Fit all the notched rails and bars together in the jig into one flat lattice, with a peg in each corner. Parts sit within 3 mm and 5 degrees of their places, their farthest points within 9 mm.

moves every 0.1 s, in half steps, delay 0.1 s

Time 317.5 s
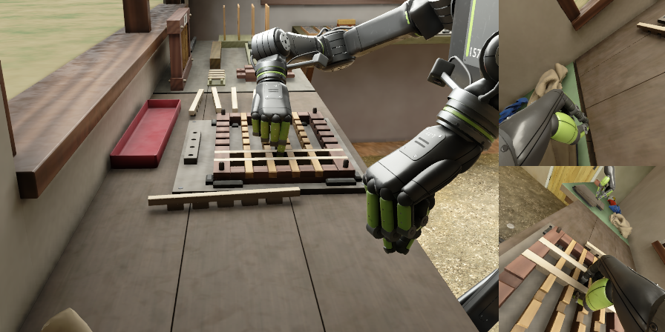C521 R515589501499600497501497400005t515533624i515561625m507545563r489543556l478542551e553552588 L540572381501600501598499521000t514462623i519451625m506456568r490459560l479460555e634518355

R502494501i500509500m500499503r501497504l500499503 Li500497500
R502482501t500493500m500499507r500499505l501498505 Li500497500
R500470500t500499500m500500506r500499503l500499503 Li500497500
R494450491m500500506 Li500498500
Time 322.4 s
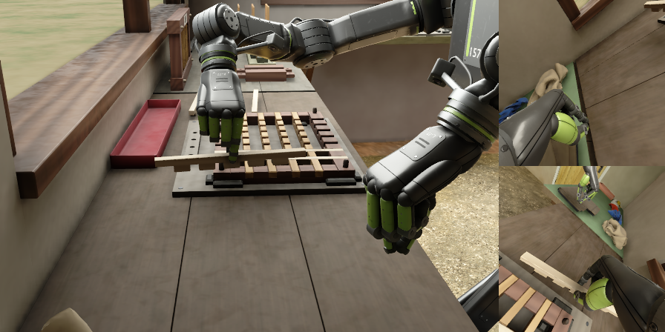C521 R493574465500600501512501401002t515535624i516558625m506544566r490541558l478541553e533541543 L540572381501600502598499521000t514462623i519451625m506456568r490459560l479460555e634518355

R546494600501504498500
R547498598501506498500m500501498r500501499l500501499
R547500598e538508602
R546502597498504499500
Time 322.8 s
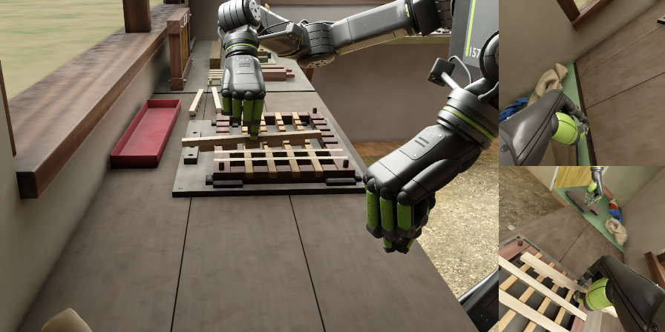C521 R503573486500600501508501400002t515535624i516558625m506544563r490541557l478542551e537545565 L540572381501600502598499521000t514462623i519451625m506456568r490459560l479460555e634518355

R542504592498504499500r499502499
R539506585501504498500
R533512572501504498500
R527518559
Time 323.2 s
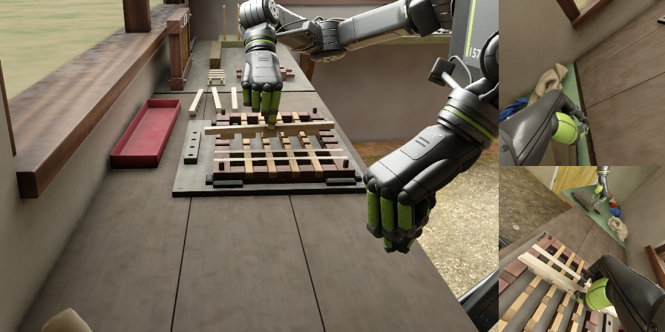C521 R511574504500600501505501400002t515535624i516558625m507545563r490543556l478542551e547546585 L540572381501600502598499521000t514462623i519451625m506456568r490459560l479460555e634518355

R519522538
R511522521500502500500
R504514509 Li500498500
hold
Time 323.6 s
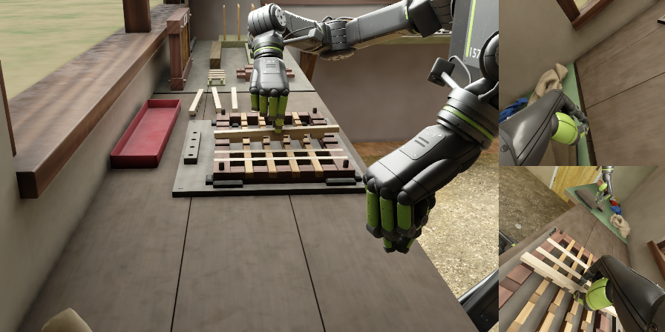C521 R514579512500600500503500400002t515535624i516558625m507545563r490543556l478542551e554546593 L540572381501600501598499521000t514462623i519451625m506456568r490459560l479460555e634518355

hold
hold
hold
R504496500494502501500
R506496501491504504500
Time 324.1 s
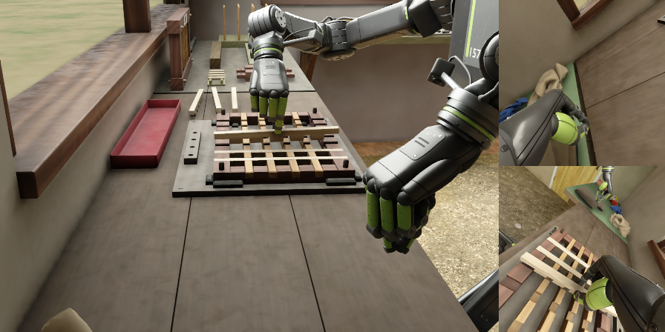C521 R514579512500600500503500400002t515535624i516558625m507545563r490543556l478542551e555546593 L540572381501600501598499521000t514462623i519451625m506456568r490459560l479460555e634518355

R505498503492504505500
R503502502
hold
R500502500
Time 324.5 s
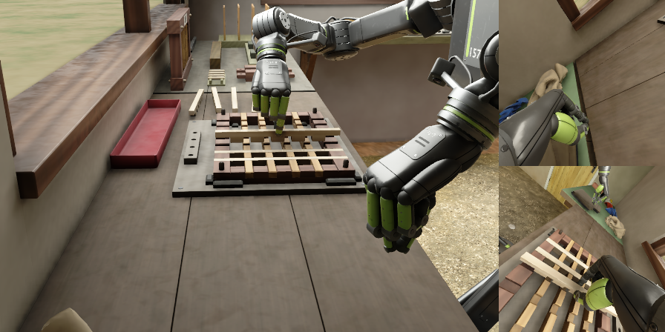C521 R514579512498600496501496400002t515535624i516558625m507545563r490543556l478542551e557547596 L540572381501600501598499521000t514462623i519451625m506456568r490459560l479460555e634518355

hold
R502498501
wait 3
R502500501498502499500
R502502501
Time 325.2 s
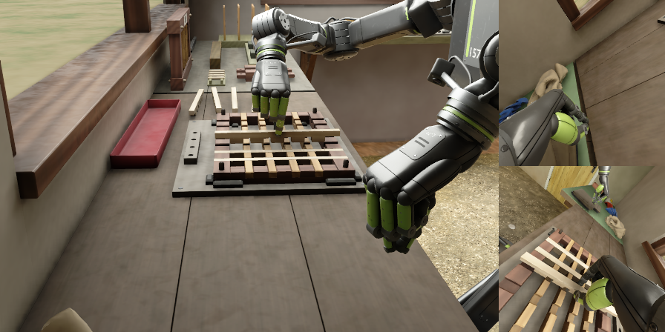C521 R514580512498600496501496400002t515535624i516558625m507545563r490543556l478542551e557547595 L540572381501600501598499521000t514462623i519451625m506456568r490459560l479460555e634518355

R501508503
R501514503
R503516502
R503516502
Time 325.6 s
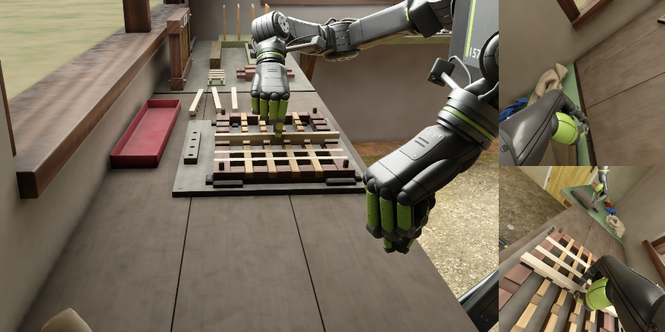C521 R514582512499600495500495400002t515535624i516558625m507545563r490543556l478542551e558548596 L540572381501600501598499521000t514462623i519451625m506456568r490459560l479460555e634518355

R502510501
Rt503514496i502488496
hold
hold
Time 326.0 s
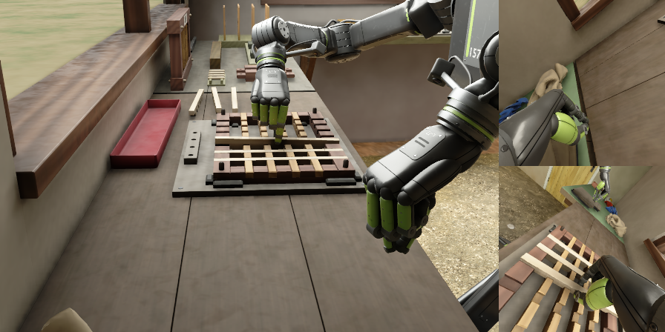C521 R514584512499600495500495400002t515535625i516558625m507545563r490543556l478542551e558548596 L540572381501600501598499521000t514462623i519451625m506456568r490459560l479460555e634518355

hold
R501500498t503519493i503483493
R502502497t503521492i503481492
R502504497
R501508498i503482493
R503510499
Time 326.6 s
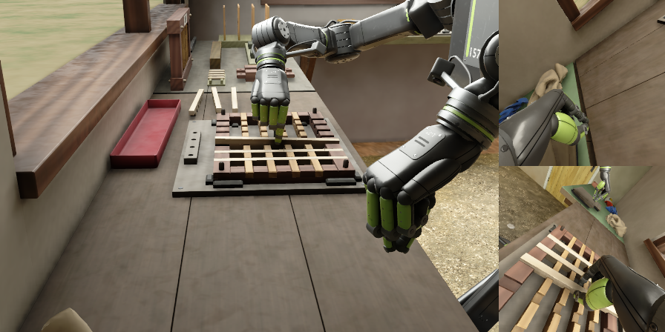C521 R514584512499600495500495400002t515535624i516558625m507545563r490543556l478542551e558548595 L540572381501600501598499521000t514462623i519451625m506456568r490459560l479460555e634518355

R502512501
hold
hold
hold
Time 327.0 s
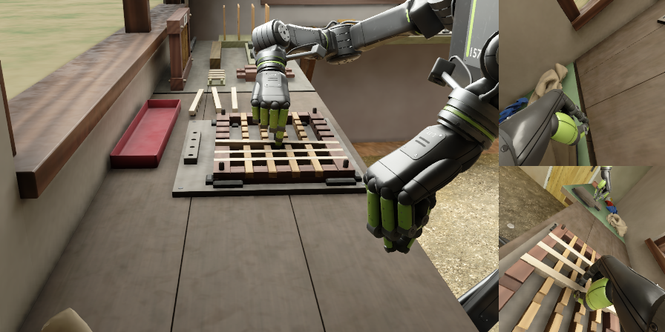C521 R514586512499600495500495400001t515535624i516558625m507545563r490543556l478542551e558549595 L540572381501600501598499521000t514462623i519451625m506456568r490459560l479460555e634518355

hold
hold
R502504501t504528487i505473487
R502510501t505530486i506472486
R502516501t505531486i506471486
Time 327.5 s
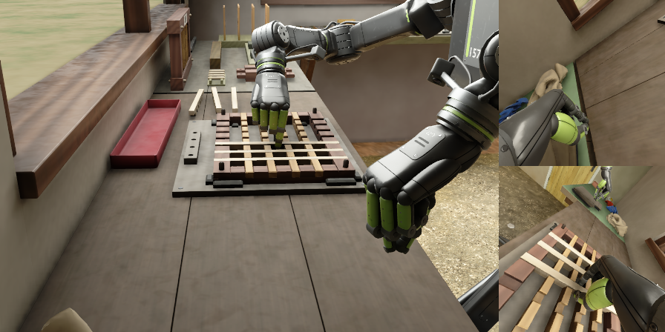C521 R514586512499600495500495400001t515535624i516558625m507545563r490543556l478542551e558549595 L540572381501600501598499521000t514462623i519451625m506456568r490459560l479460555e634518355

R502520501
R502518501
hold
R502516501
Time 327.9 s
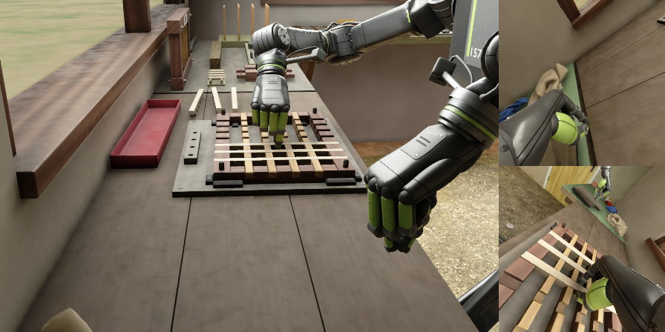C521 R514587512498600495500495400001t515535624i516558625m507545563r490543556l478542551e559550595 L540572381501600501598499521000t514462623i519451625m506456568r490459560l479460555e634518355

hold
Li500498500
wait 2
R502506501t502516494i502485494
R502500501500500500500t500501500i500499500
R502498501t500498500i500502500
R501498503t500496500i499504500
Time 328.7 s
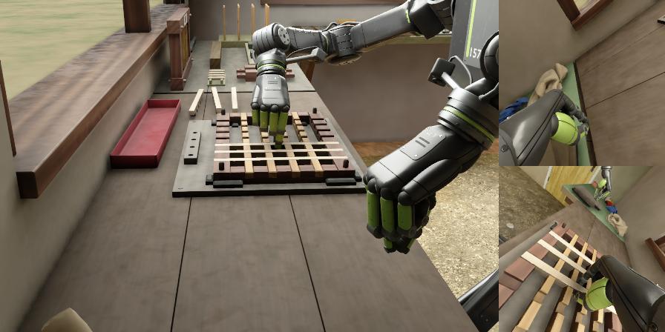C521 R514587511498600495500495400003t515534624i516559626m507545563r490543556l478542551e559550596 L540572381501600501598499521000t514462623i519451625m506456568r490459560l479460555e634518355

Rt500490500i499510500m500500502r500499502l500499501
R502496501t500489500i499513500m500497504r501496503l501498505
R502484501t501493500i500508500m500500505r500499505l500499503
R501468503t500498500m500500504r500499503l501499506
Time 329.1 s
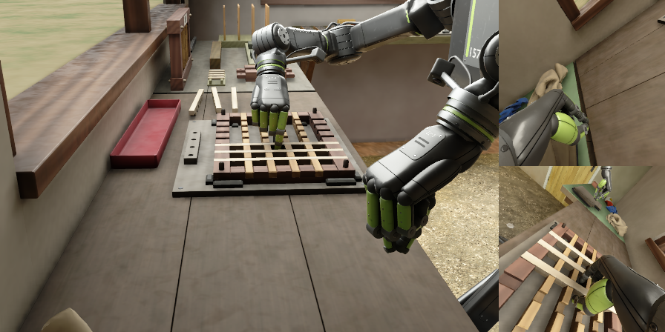C521 R514587512498600495500495400018t515524624i515570626m507543566r490541558l478540554e559550596 L540572381501600501598499521000t514462623i519451625m506456568r490459560l479460555e634518355

R500448519500506500500i500499500m500500506r500501505l501499504
R500434538500516500500m500500506r500499505e512460529
R497450562500526500500r500499505e534454547
R494476581501534498500m500500502r500500502l500500501
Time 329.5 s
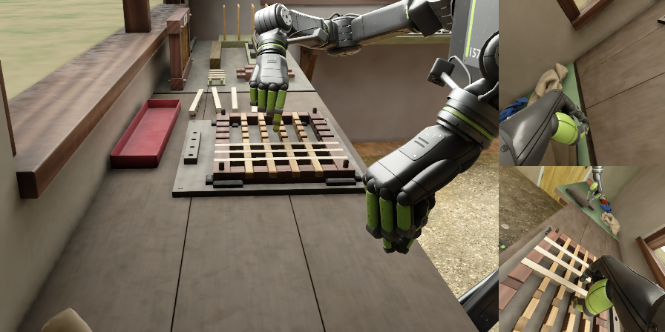C521 R514576517498600495492495400019t515523625i515571626m507543572r490540564l479539558e560545599 L540572381501600502598499521000t514462623i519451625m506456568r490459560l479460555e634518355

R496494589501538498500m500500501r500500501
R494498593503540499500l500500501
R493500590503540499500
R493500590500538500500
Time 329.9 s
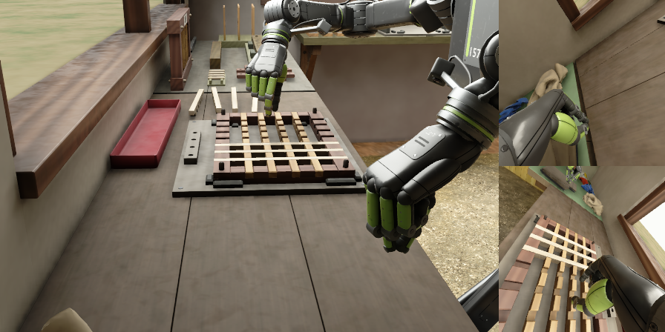C521 R512575536498600497464497407019t515523625i515570626m507543574r490540566l479539559e572535610 L540572381501600501598499521000t514462623i519451625m506456568r490459560l479460555e634518355

R493500590500538500500
R492498592501540498500
R493498590501538498500
R493500590501538498500
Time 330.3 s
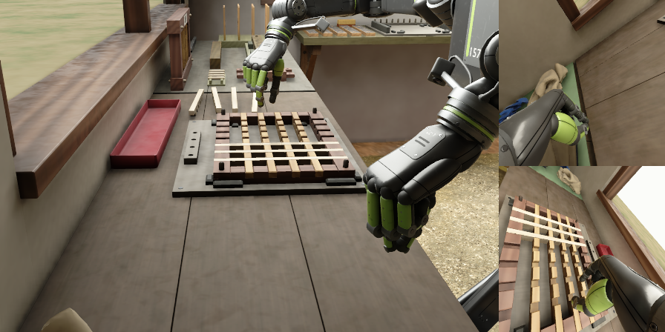C521 R510575555498600498439497421019t515523625i515570626m507543574r490540566l479539559e585523618 L540572381501600501598499521000t514462623i519451625m506456568r490459560l479460555e634518355

R494500588501538498500
R494500588501540498500
R492500592503540499500
R491500589501538498500
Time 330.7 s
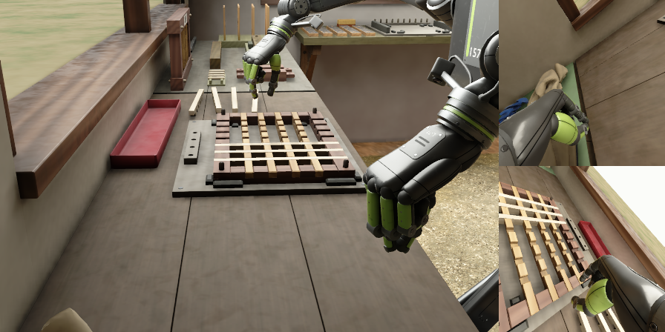C521 R508575575499600499418498442019t515523625i515570626m507543574r490540566l479539559e594511620 L540572381501600501598499521000t514462623i519451625m506456568r490459560l479460555e634518355

R491498589501538498500
R493500587501540498500
R493500590501540498500
R493500590501538498500
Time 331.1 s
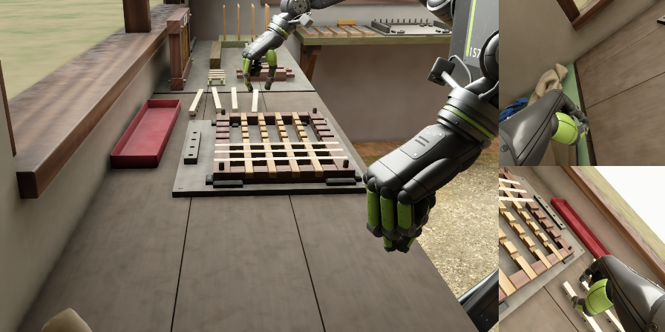C521 R506575594500600500405500468019t515523625i515570626m507543574r490540566l479539559e598505619 L540572381501600501598499521000t514462623i519451625m506456568r490459560l479460555e634518355

R492502585501536498500
R493512578500534500500
R495526565500530500500
R497534550501522498500
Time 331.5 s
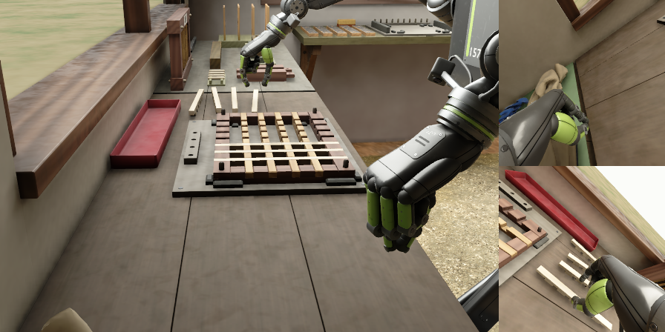C521 R504577612501600500400501494019t515523625i515570626m507543574r490540566l479539559e599503619 L540572381501600501598499521000t514462623i519451625m506456568r490459560l479460555e634518355

R498536529501512498500
R499530513500506500500
R499516502
hold
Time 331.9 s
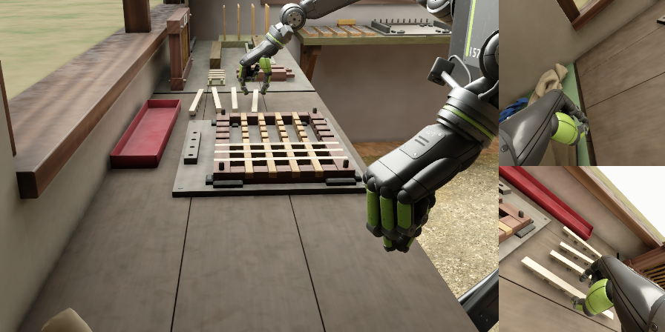C521 R503585618501600499400501503019t515523625i515570626m507543574r490540566l479539559e597506619 L540572381501600501598499521000t514462623i519451625m506456568r490459560l479460555e634518355

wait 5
R501498498
hold
hold
R504508498t500505500i500494500
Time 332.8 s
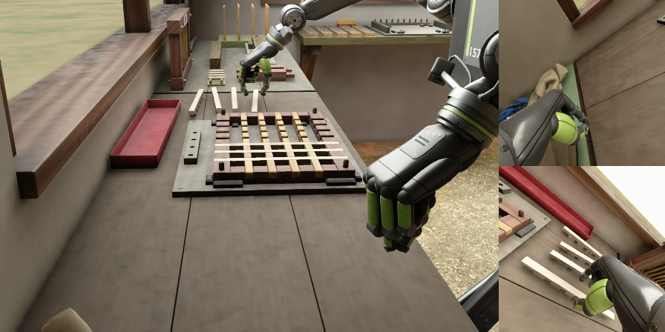C521 R503585618501600499400501503019t515523625i515570626m507543574r490540566l479539559e596506619 L540572381501600501598499521000t514462623i519451625m506456568r490459560l479460555e634518355

R506520499502502501500t501511498i501489498r500500499l500500499
R504526498t500504500i500495500r500500501l501500500
R501526498t501512497i502488497m500500499r500500499l500500499 Li500498500
R500518500t500497501i500502501m500500501r500500501l500500501
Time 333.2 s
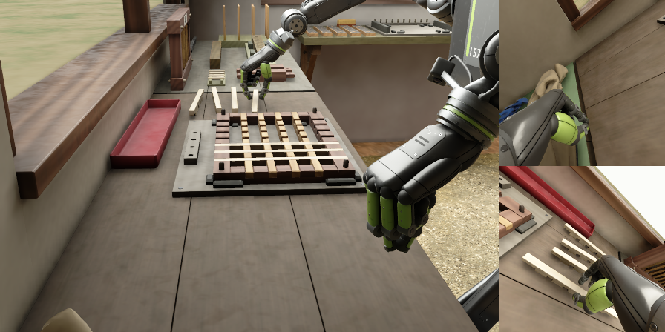C521 R504589618501600500400501504007t515531624i516562625m507543574r490540566l479539559e596507619 L540572381501600501598499521000t514462623i519451625m506456568r490459560l479460555e634518355

R500508500t500497501
R501502498i499506501
Ri499503500
hold
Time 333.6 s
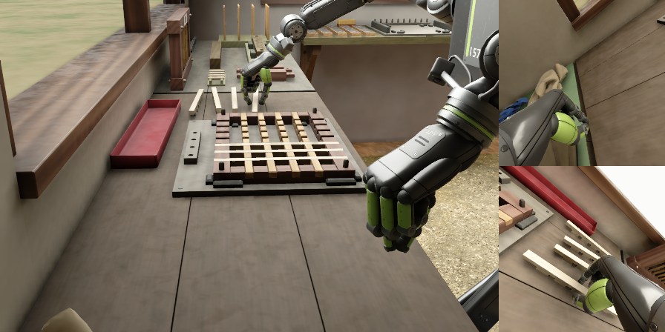C521 R504591618501600500400501504010t515529624i516564625m507544575r490540566l478539560e595508619 L540572381501600501598499521000t514462623i519451625m506456568r490459560l479460555e634518355

hold
Rt500506500i500496500
hold
Rt500506500i501496500
Rt500505500i501495500
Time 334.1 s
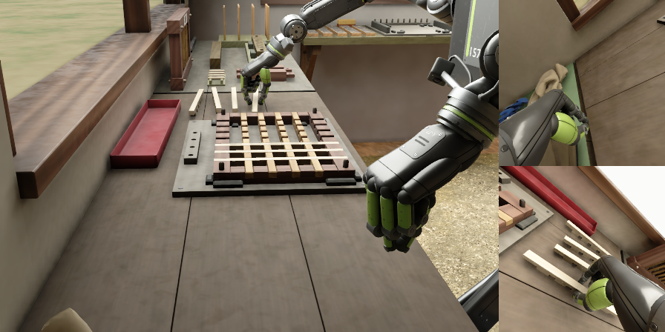C521 R504591618501600500400501504004t515533625i515562625m507544575r490540566l478539560e595508619 L540572381501600501598499521000t514462623i519451625m506456568r490459560l479460555e634518355

Rt500501500
Rt500504499i500497499r500500499
Rt501509497i501493497m500500497r500500498l501500498
Rt501514495i501489496r500500497
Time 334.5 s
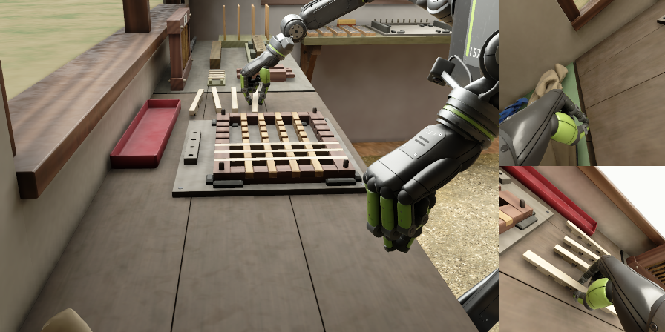C521 R504591618501600500400501504003t515534625i516560626m507544575r490540566l478539560e595508619 L540572381501600501598499521000t514462623i519451625m506456568r490459560l479460555e634518355

Rm500500497r500500497l501500497
R500486500t501513496i502488496m500500497r500500497
R501470498t501512496i502487496m500500497r500500497l501500497
R502444497m500500497r500500497
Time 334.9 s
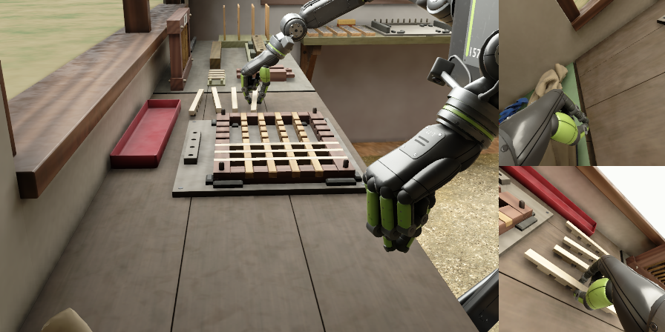C521 R504590618501600500400501504001t515536624i516560625m507544571r490540562l479539557e595508619 L540572381501600501598499521000t514462623i519451625m506456568r490459560l479460555e634518355

R503426492500496500500m500500497r500500497l500500498
R504426472500486500500m500500497r500500497l500500498
R506442449500474500500
R506466433500468500500m500500497r500501498l500501498
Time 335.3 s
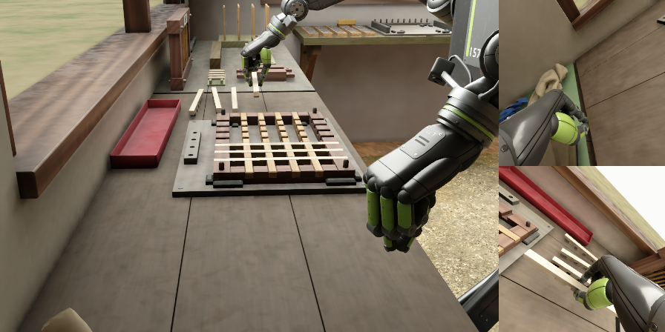C521 R504576614501600500400501497001t515536624i516560625m507544567r491540559l479539554e599503619 L540572381501600501598499521000t514462623i519451625m506456568r490459560l479460555e634518355

R506486426498464499500
R507498422498462499500
R507500422500462500500m500501498r499501499l500501499
R507498424500462500500
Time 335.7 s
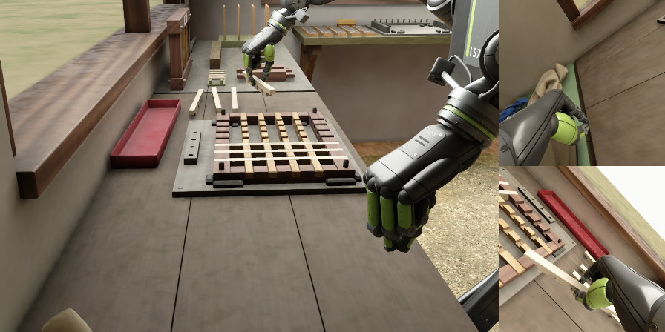C521 R506573598501600500405501470001t515536624i516560625m507544564r491541558l479540552e599503619 L540572381501600501598499521000t514462623i519451625m506456568r490459560l479460555e634518355

R507498424500462500500
R508498423500462500500r500501499l500501499
R508498423498462499500
R507498424498462499500
